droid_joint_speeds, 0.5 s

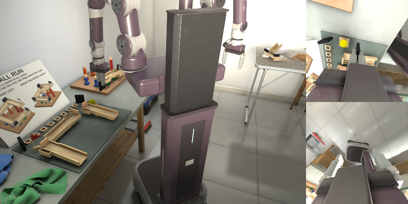R joints 83 11 22 132 -1 15 -14, 88 -435 221, 0 0 -100, -93 -36 0, 94. L joints 26 7 52 111 -5 11 -63, 290 306 153, -1 2 -100, -67 -74 -1, 7. Torso joints 722. Base. Camera -828 463 690, 79 -33 -52, -39 -92 0

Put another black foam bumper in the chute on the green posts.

[0.00, 0.00, 0.00, 0.00, 0.00, 0.00, 0.00, 0.00, -0.49, 0.36, -0.31, -0.55, 0.02, 0.51, 0.39, 1.00, 0.000, 0.000, 0.000, 0.000]
